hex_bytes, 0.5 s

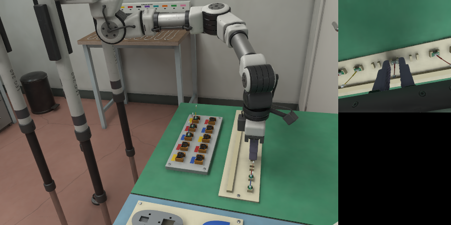R 193 516 643, 1 100 0, -29 0 -96, 18. Base. Camera 1346, -4 50 87, 100 8 0

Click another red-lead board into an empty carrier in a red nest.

8057FE80D800800800FFF800800800
